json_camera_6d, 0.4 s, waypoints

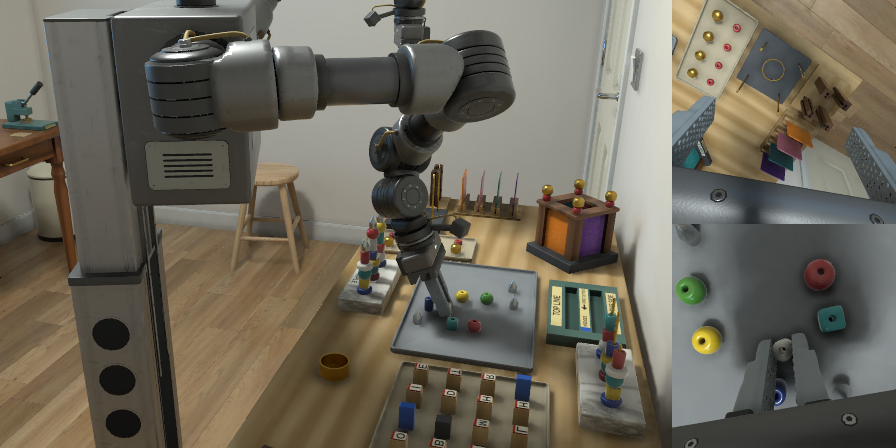R 188 141 1202, 39 89 22, -28 35 -90, 15. L 156 -317 1528, 0 93 36, -6 -36 93, 110. Camera 592, 0 -93 -36
{"right": {"position": [0.188, 0.141, 1.202], "rotation": [0.875, -0.292, -0.387, -0.281, 0.345, -0.896], "gripper": 0.015}, "left": {"position": [0.156, -0.317, 1.528], "rotation": [-0.998, 0.024, -0.054, -0.059, -0.361, 0.931], "gripper": 0.110}}

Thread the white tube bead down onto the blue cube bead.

{"right": {"position": [0.211, 0.103, 1.161], "rotation": [0.874, -0.292, -0.388, -0.281, 0.347, -0.895], "gripper": 0.011}, "left": {"position": [0.156, -0.317, 1.527], "rotation": [-0.998, 0.025, -0.054, -0.059, -0.361, 0.931], "gripper": 0.110}}
